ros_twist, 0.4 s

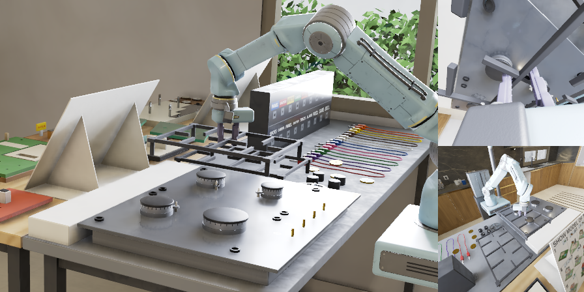R 651 26 151, 0 -1 -100, -70 -71 1, 27. Base. Camera -160 1706 585, 43 -87 -23, -89 -45 5

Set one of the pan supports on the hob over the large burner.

twist: {linear: {x: -0.063, y: 0.277, z: 0.000}, angular: {x: 0.00, y: -0.01, z: 0.00}}
gripper: {position: 0.000}
cmd_vel: {linear: {x: 0.000, y: 0.000}, angular: {z: 0.000}}
